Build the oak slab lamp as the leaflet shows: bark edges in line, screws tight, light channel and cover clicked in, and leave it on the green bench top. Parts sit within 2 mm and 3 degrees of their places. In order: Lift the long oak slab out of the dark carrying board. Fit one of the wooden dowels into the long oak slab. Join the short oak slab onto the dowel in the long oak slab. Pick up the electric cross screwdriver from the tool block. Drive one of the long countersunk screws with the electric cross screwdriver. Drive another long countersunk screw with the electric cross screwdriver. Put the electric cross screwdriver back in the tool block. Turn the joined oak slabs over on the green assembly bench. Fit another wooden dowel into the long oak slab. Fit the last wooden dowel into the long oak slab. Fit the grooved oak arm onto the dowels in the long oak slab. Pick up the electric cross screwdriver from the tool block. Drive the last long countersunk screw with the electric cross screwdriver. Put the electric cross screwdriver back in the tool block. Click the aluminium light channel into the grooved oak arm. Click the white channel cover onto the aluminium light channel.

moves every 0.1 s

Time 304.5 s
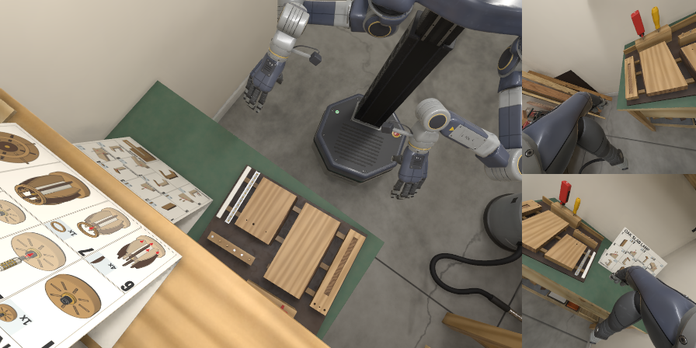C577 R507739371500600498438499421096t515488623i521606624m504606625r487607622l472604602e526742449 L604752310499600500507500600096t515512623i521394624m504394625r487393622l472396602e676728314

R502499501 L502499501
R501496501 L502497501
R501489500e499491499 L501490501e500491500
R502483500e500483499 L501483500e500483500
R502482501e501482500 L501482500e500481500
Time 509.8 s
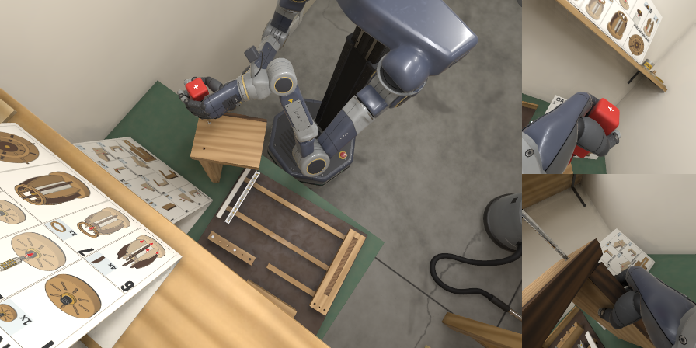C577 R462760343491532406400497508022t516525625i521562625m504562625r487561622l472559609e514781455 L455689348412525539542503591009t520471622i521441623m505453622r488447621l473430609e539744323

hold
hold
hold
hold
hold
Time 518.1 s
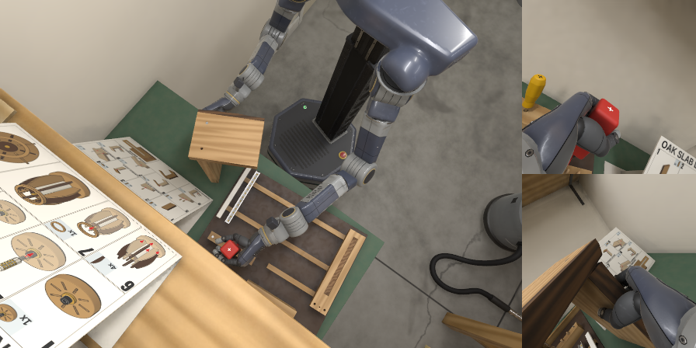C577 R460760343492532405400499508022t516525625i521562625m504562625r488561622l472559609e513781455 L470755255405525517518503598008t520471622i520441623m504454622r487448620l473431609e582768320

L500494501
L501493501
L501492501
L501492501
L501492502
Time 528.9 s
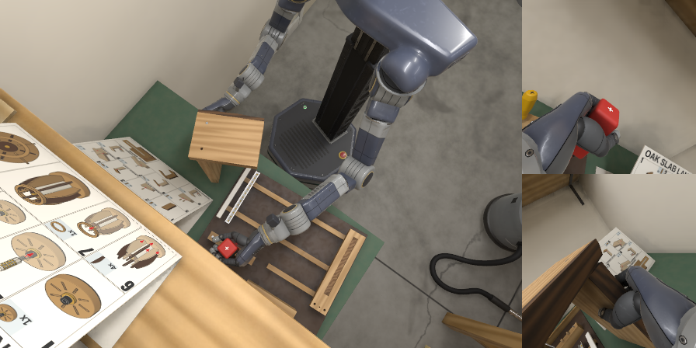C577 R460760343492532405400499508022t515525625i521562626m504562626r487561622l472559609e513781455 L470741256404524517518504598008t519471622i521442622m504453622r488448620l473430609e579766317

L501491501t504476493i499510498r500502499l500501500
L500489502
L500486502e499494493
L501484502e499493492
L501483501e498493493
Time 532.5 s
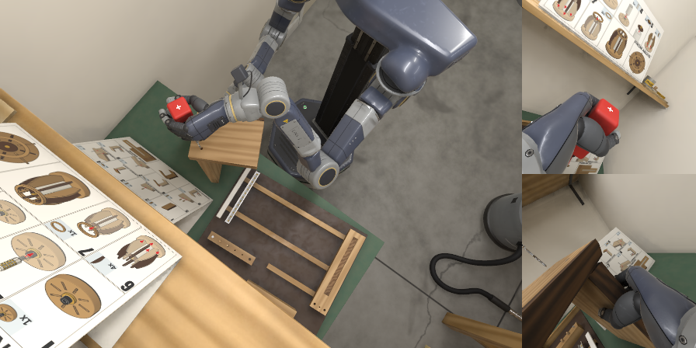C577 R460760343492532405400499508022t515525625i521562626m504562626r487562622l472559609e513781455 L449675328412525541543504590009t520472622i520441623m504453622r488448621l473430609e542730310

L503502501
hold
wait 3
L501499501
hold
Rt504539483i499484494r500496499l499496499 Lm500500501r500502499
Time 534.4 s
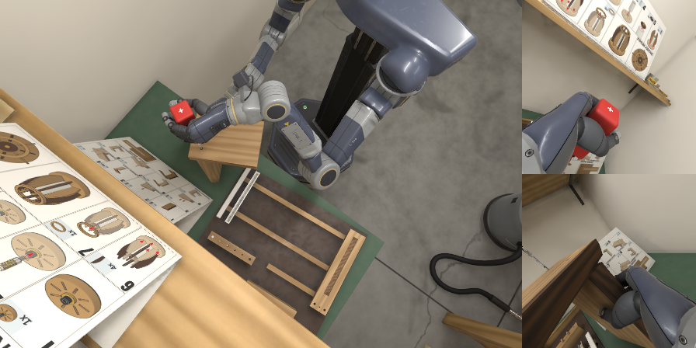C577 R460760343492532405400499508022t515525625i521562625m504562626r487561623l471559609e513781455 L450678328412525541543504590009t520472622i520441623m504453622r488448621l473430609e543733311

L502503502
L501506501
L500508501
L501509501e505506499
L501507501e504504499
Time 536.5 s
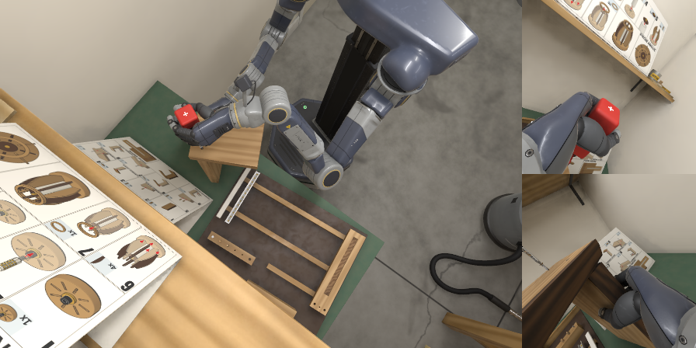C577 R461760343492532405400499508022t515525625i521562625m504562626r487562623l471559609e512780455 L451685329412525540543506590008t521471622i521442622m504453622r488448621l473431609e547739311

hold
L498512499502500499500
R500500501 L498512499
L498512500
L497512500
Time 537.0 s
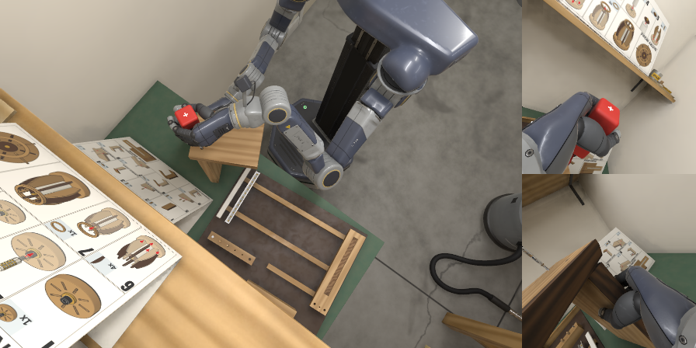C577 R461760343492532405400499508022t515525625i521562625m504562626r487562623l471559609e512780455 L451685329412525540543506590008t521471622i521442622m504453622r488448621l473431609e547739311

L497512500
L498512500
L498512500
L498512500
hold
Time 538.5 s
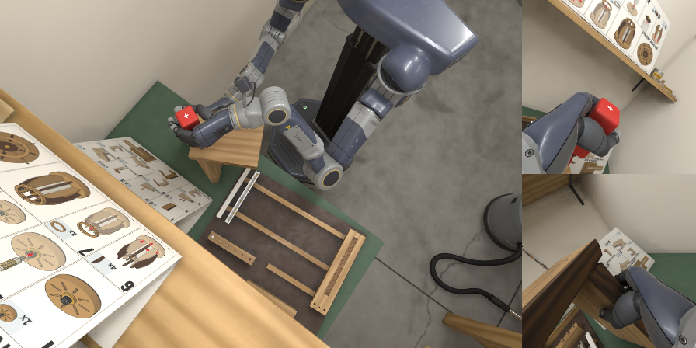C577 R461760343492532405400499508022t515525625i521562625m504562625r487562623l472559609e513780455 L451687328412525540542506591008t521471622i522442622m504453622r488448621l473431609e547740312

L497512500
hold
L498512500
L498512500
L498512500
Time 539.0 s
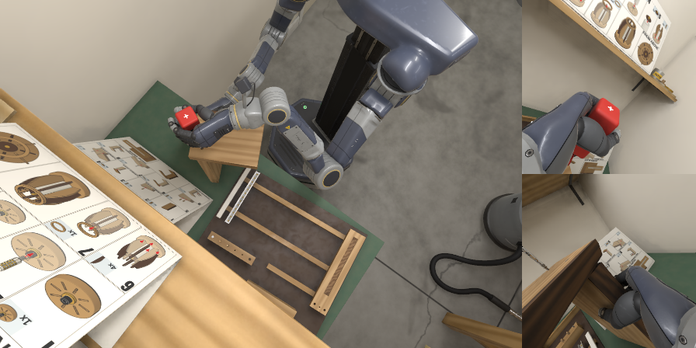C577 R461760343492532405400499508022t515525625i521562625m505562625r487562623l472559609e513780455 L451687328412525539542505591008t521471622i522442622m504453622r488448621l473431609e547740312

hold
L498512500
hold
hold
L498512501
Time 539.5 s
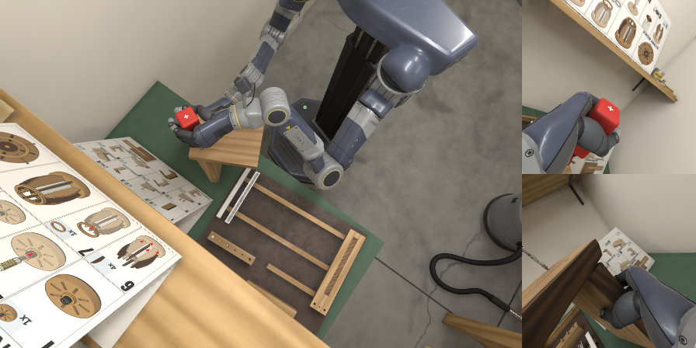C577 R461760343492532405400499508022t515525625i521562625m505562625r487562623l472559609e513780455 L451688328412525539542505591008t521471622i522442622m504453622r488448621l473431609e547741312

hold
L497512500
L497512500
hold
L498513501
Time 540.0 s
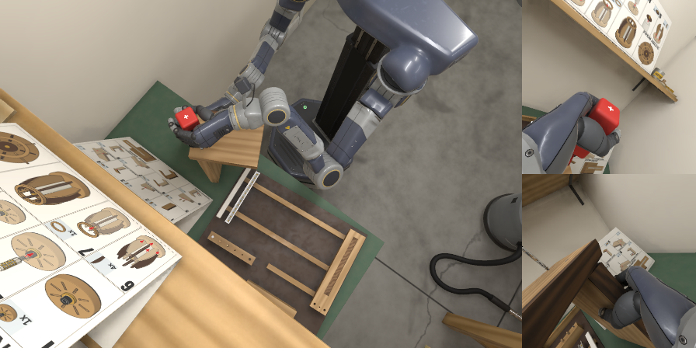C577 R461760343492532405400499508022t515525625i521562625m505562625r487562623l472559609e513780455 L451688328412525539542505591008t521471622i522442622m504453622r488448621l473431609e547741312

hold
L498513500
hold
hold
L497513500
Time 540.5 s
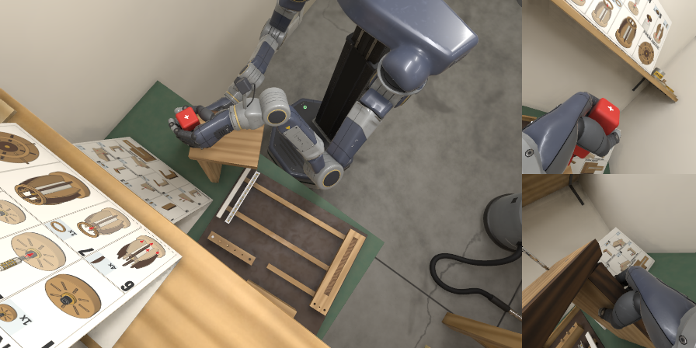C577 R461760343492532405400499508022t515525625i521562625m505562625r487562623l472559609e512780455 L451688328412525539542506591008t521471622i522442622m504453622r488448621l473431609e547741312

hold
L498513500
L498514501
Ri500484495m500492497r500495498l500496499
L497514500
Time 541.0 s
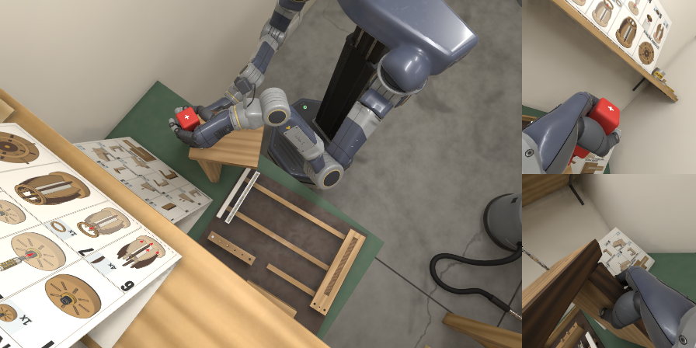C577 R461760343492532405400499508022t515525625i521562625m505562625r487561622l472559609e512780455 L451688328411525539542506591008t521471622i522442622m504453622r488448621l473431609e548742312

L497514500
L497514500
hold
L497514500
hold
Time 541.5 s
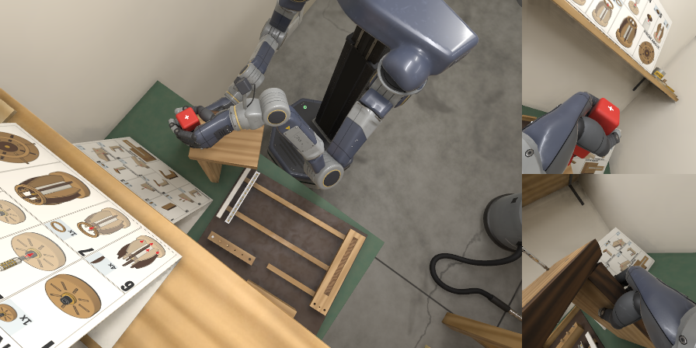C577 R461760343492532405400499508022t515525625i522562626m505562625r486561622l472559609e513780455 L451689328411525539542506591008t521471622i522442622m504453622r488448621l473431609e548742312

L497515500
hold
hold
hold
L497515500
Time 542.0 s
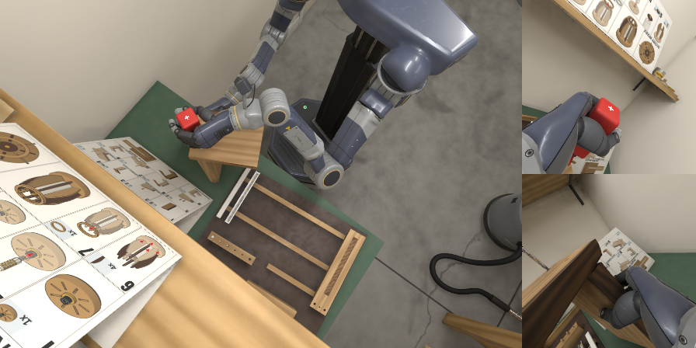C577 R461760343492532405400499508022t515525625i522562626m505562625r486561622l472559609e513780455 L451689328411525539542506591008t522471622i522442622m504453622r488448621l473431609e548742312

hold
hold
hold
hold
hold
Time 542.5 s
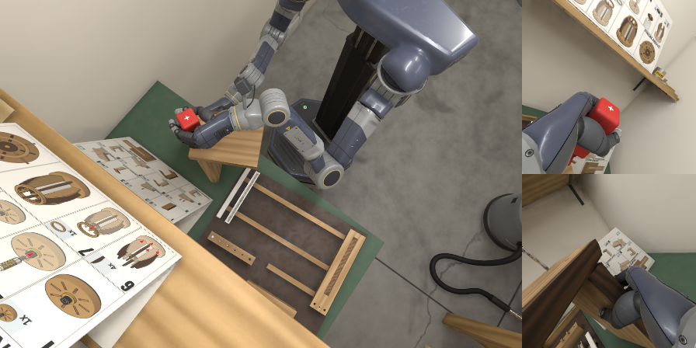C577 R461760343492532405400499508022t515525625i522562626m505562625r486561622l472559609e512780455 L451689328411525539541506591008t522471622i522442622m504453622r488447621l473431609e548742312

hold
hold
hold
hold
hold
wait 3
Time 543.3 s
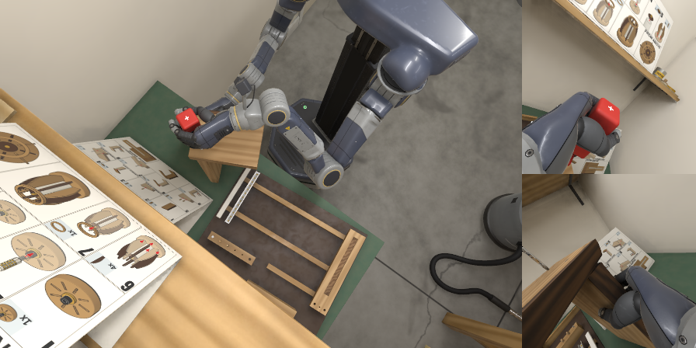C577 R461760343492532405400499508022t515525625i522562626m504562625r486561622l472559609e513781455 L451689328411525539541506591008t522471622i522442622m504453622r488447621l473431609e548742312

L499503501501501499500
L500495501500500499500e498494497
L500488501e498492496
L502482500e497490496
L504478499t501476493i499509498r500502499e496488496
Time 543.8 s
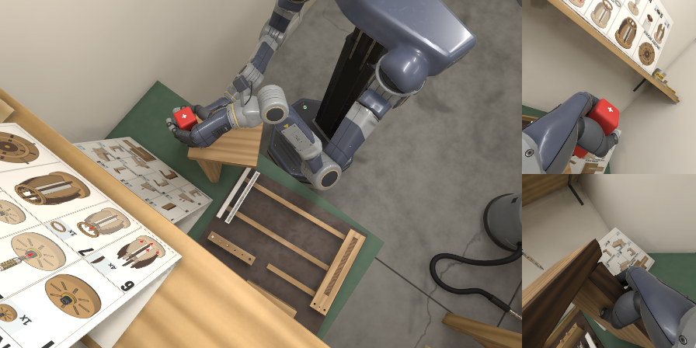C577 R460760343492532405400499508022t515525625i522562626m504562625r486561622l472559609e513781455 L450686328411526538541505591008t518471622i521442622m504453622r488447621l472430609e546738311

L505480498500500501500e496487496
L508486491500499500500e501492495
L511494482500497500500e508499493
L516504472500496500500t503476493i499511497m501501499e516508491
L520513464500496499500e522515491
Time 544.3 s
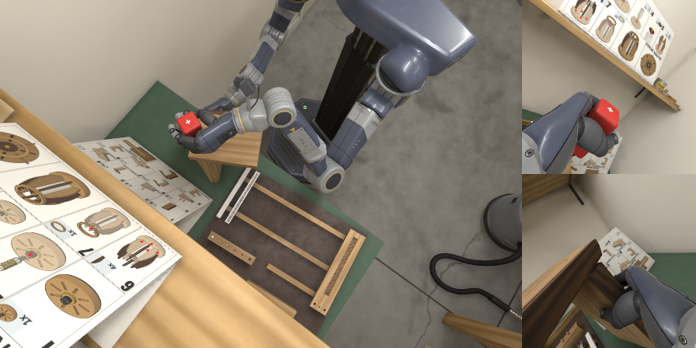C577 R460760343492532405400499508022t515525625i522562626m504562625r486561622l472559609e513781455 L454681320410525535537505593009t518471622i521441623m504453622r488447621l472430609e548736308

L523517459500495499500e526519492
L523519458499494499500e527520494
L522521457499494499500e528521496
L521522457500495499500t503476492r500501500e527520498
L521522457500495499500e526519500
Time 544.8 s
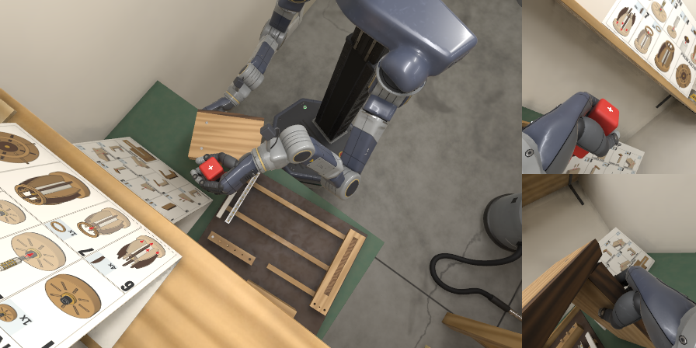C577 R460760343492532405400499508022t515525625i522562626m504562625r486561622l472559609e513781455 L466692296407526526528505596009t519471622i520441623m505453622r488447621l472430609e563747305

L521523458499495499500e525518502
L520523458499494499500e523517504
L519523457500494500500t503477493i500512496r500503499l500502500e521515504
L519524457500495500500e520513504
L519524457500495499500e518511504
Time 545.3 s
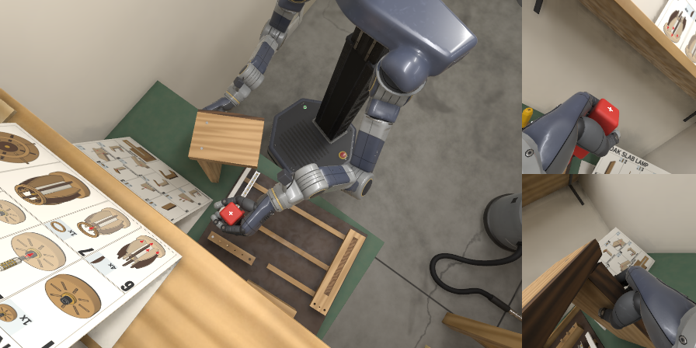C577 R460760343492532405400499508022t515525625i522562626m504562625r486561622l472559609e513781455 L477706272405527517519505598008t520471622i520442623m505453622r487448621l472431609e576756308

L519523458500495499500e515509504
L519523458500495500500e514507504
L519524457500495500500e513505502
L519523457500495500500e511503501
L520522457500495500500e509501499
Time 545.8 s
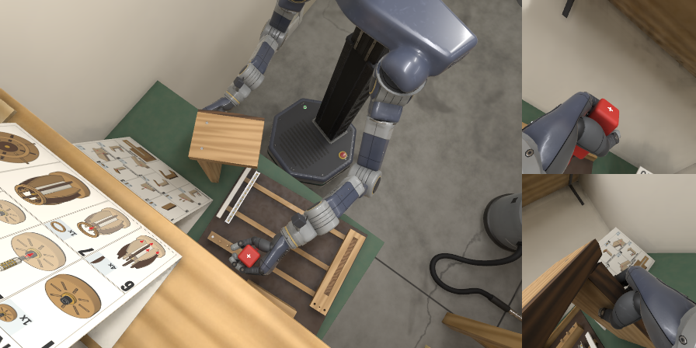C577 R460760343492532405400499508022t515525625i522562626m504562625r486561622l472559609e513781456 L487719248404526508510505599008t520471622i520442623m505453622r487448621l472431609e583759309

L520521457499495500500e508499498
L521521457500495500500t503476492m499500500r501501500l501502500e507497496
L521520458500495500500e505494494
L521519457500495500500e504492493
L521519457500495500500e502490491
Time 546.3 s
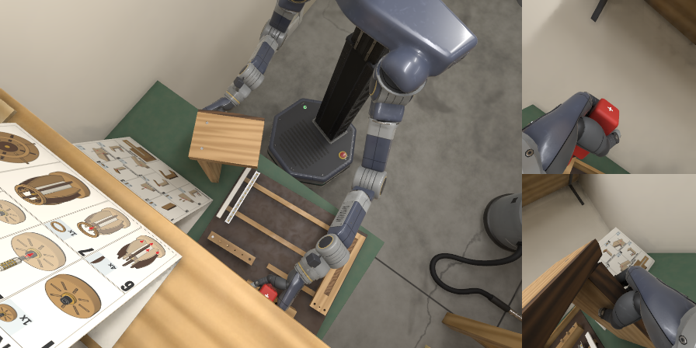C577 R460760343492532405400499508022t515525625i522562626m504562625r486561622l472559609e513781455 L498731223403526500501505600008t521471621i520442623m504453622r488447621l472431609e587757307

L521519460500495500500e500489491
L519518465500496500500
L514518473500497500500m500499501r500502499l501502500
L510519482500497500500
L505518491
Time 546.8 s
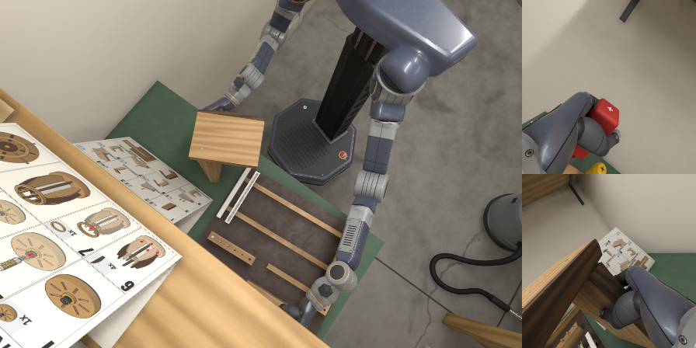C577 R461760343492532405400499508022t515525625i522562626m504562625r486561622l472559609e513781456 L507743205403525494495505600009t521471621i520442623m504452623r488448621l472431609e586753304

Ri498484494m500493497r502495499l499496499 L502515498t502477493m500501499
L501510501
L501506502
hold
L500499502
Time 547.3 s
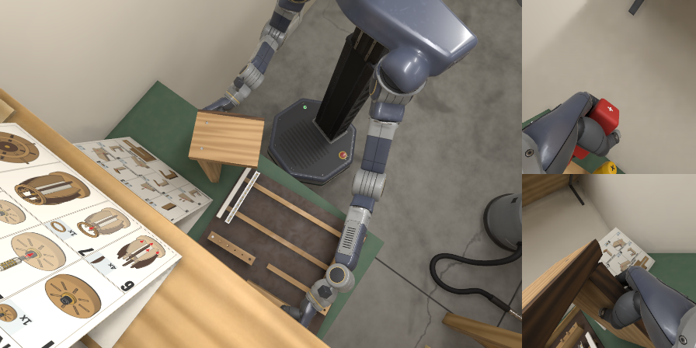C577 R460760343492532405400499508022t515525625i520562626m504562625r488561623l471559609e513781456 L507748204403525493494504600009t521471622i520442623m504452622r488448621l472432609e585754305

hold
hold
hold
Lm500500501
L500497502
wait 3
L500500501
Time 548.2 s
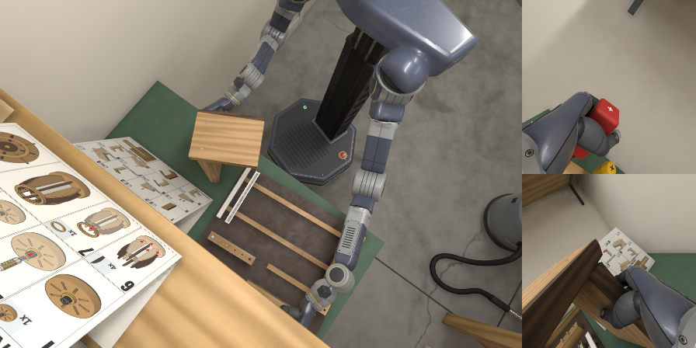C577 R460760343492532405400499508022t515525625i520562626m504562625r488561623l471559609e513781456 L507748204403525493494505600009t521471622i520442623m504452623r488448621l472432609e585754305

L501502500
L501504500
Rt505539484l501496499 L501505501
L500506502
L500504501m501501499
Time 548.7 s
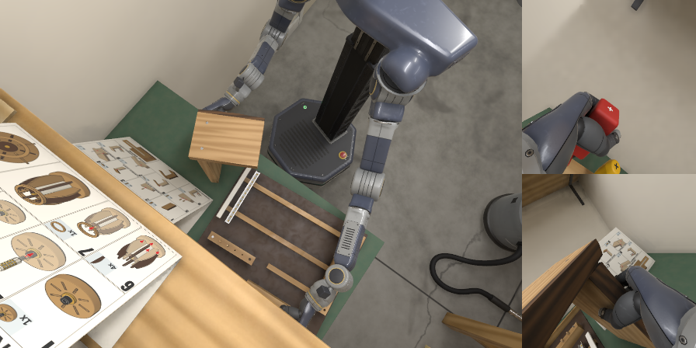C577 R460760343492532405400499508022t515525625i520562626m504562625r488561623l472560609e513781456 L507752204403525493494505600009t521471622i520442623m504452623r488448621l472432609e584754305

hold
hold
L501498502
Rt505540483i500483494
L501499502
L500502502
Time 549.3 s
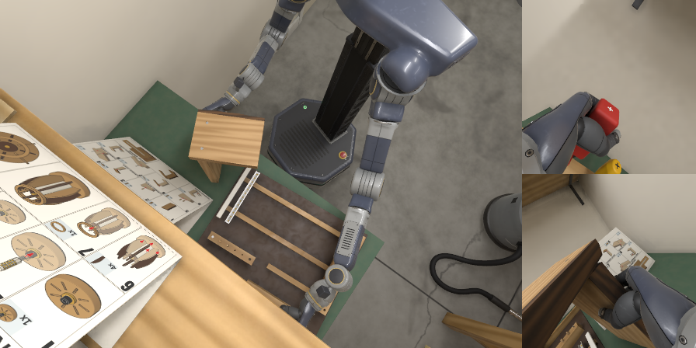C577 R461760343492532405400499508022t515525625i521562626m504562625r488561623l472560609e513781456 L507752204403525493494505600009t521471622i520442623m505452622r488448621l472432609e584755305

L500506502
L499513502500499499500
L499518502
L500521502
L501522502
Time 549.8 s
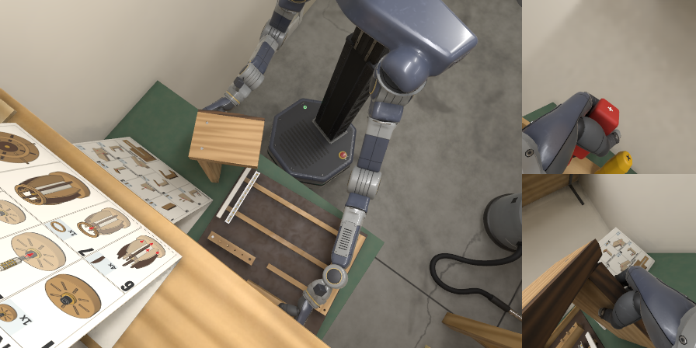C577 R460760343492532405400499508022t515525625i521562626m504562625r488561623l472560609e513781455 L507762204404525492493505600009t521471622i520442623m505452622r488448621l472432609e582756307

L500518502
L500512502
L500505502
Rt506539484m500493498r500495498 L501501502500500499500
L501498501
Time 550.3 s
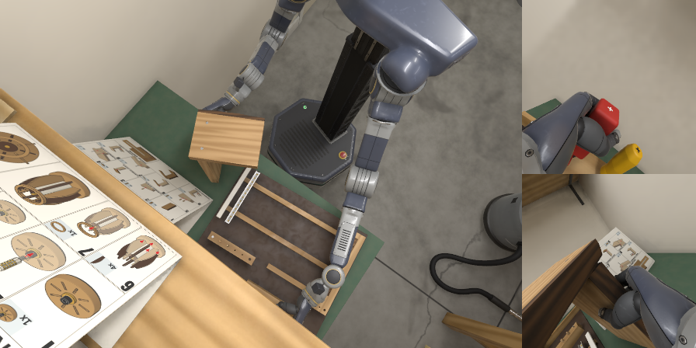C577 R460760343492532405400499508022t515525625i521562626m504562625r487561623l472560609e513781456 L507767204404526492493505600009t521471622i520442623m505452622r488448621l472432609e580757308

Li500511497m500501499l502501500
hold
L500499502500500500500t501488498i500506499m500501500r500501500l501501500
Rt505540483 Lt500499500i500501500m500499501r500501500l499501500
Lt500501500i500499500m500498501r500498500l499499500
